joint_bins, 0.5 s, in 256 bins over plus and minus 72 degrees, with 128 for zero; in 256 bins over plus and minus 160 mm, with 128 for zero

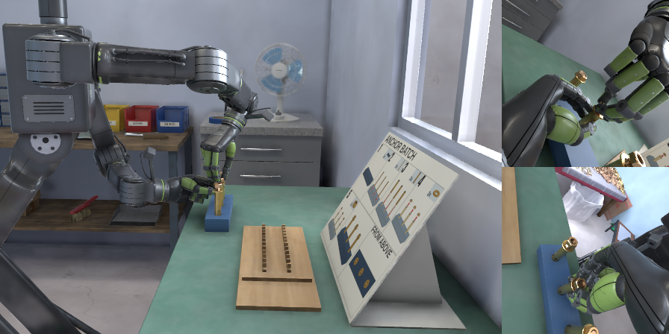R joints 88 4 -109 69 -66 105 26, 419 -55 117, -3 0 -100, -80 -60 2, 11, tips 15 33 124, 23 61 125, 6 58 124, -10 41 57, -22 41 51. L joints 16 5 -79 91 112 90 -5, 413 -53 80, 89 -43 -14, -44 -90 0, 11, tips 14 -33 124, 23 -60 125, 6 -59 125, -10 -43 56, -22 -42 51. Torso joints 439. Base. Camera 186 -1312 441, 24 94 -23, 97 -24 2

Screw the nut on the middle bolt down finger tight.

123 153 137 136 151 94 202 0 127 125 129 128 130 128 128 130 129 128 129 128 128 129 127 128 128 128 128 128 128 128 0 128 128 128 128 128 128 128 128 128 128 128 128 128 128 128 128 128 128 128
